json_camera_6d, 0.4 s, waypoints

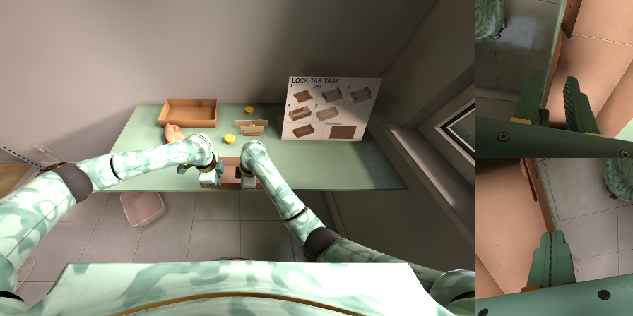R 28 109 644, -10 56 82, -2 82 -57, 0. L -75 86 614, 19 54 82, 4 -84 54, 23. Base. Head 0 54. Camera 1393, 0 -58 -81
{"right": {"position": [0.028, 0.109, 0.644], "rotation": [0.994, 0.077, 0.072, -0.023, 0.825, -0.565], "gripper": 0.000}, "left": {"position": [-0.075, 0.086, 0.614], "rotation": [-0.982, 0.070, 0.178, 0.039, -0.838, 0.545], "gripper": 0.023}, "base": [0.000, 0.000, 0.000], "head": [0.001, 0.948]}

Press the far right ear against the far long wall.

{"right": {"position": [0.028, 0.109, 0.644], "rotation": [0.995, 0.076, 0.071, -0.023, 0.825, -0.565], "gripper": 0.000}, "left": {"position": [-0.095, 0.069, 0.601], "rotation": [-0.926, -0.117, 0.358, 0.267, -0.876, 0.403], "gripper": 0.030}, "base": [0.000, 0.000, 0.000], "head": [0.000, 0.948]}
